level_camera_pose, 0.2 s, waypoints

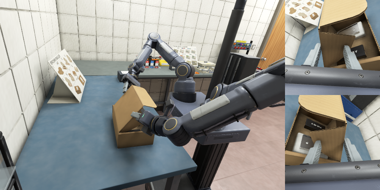R -40 366 784, -7 36 -93, -74 -64 -20, 49. L 21 367 555, -51 36 78, 74 64 19, 48. Base. Camera 516, 4 42 91, 99 -10 0
R490592446493536407426436480049 L505592389449536578574564519048 B500500500

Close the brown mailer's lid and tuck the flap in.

R493596447487529405440422484050 L508596389442529577560578516048
